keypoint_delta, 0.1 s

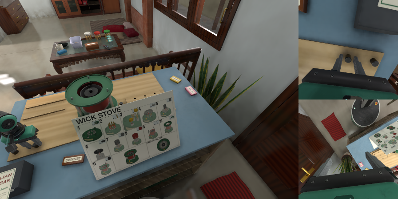R 426 134 257, 0 100 0, -100 0 0, 110. L -572 646 294, -1 100 0, -94 0 -35, 35. Base. Head 0 47. Camera 678, 0 73 68, 100 0 0

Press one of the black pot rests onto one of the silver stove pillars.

R500500499 L500501500500500500500500500 B500500500 E500500
